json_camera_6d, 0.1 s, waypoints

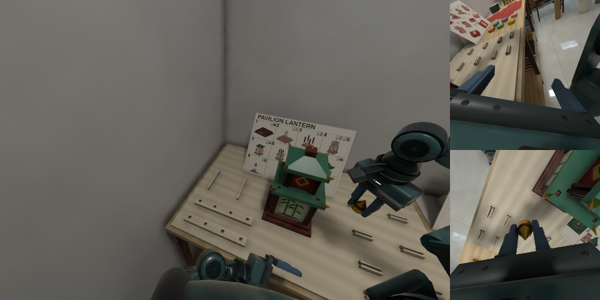R 355 148 431, 0 78 62, -36 -58 73, 27. L 154 361 400, 90 44 7, -41 88 -24, 110. Base. Camera 627, 0 -79 -62
{"right": {"position": [0.355, 0.148, 0.431], "rotation": [-0.933, 0.222, -0.282, -0.359, -0.580, 0.731], "gripper": 0.027}, "left": {"position": [0.154, 0.361, 0.400], "rotation": [0.167, -0.185, -0.968, -0.409, 0.881, -0.239], "gripper": 0.110}, "base": [0.000, 0.000, 0.000]}

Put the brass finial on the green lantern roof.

{"right": {"position": [0.339, 0.076, 0.415], "rotation": [-0.899, 0.269, -0.346, -0.438, -0.553, 0.709], "gripper": 0.017}, "left": {"position": [0.153, 0.361, 0.400], "rotation": [0.167, -0.185, -0.968, -0.409, 0.881, -0.239], "gripper": 0.110}, "base": [0.000, 0.000, 0.000]}
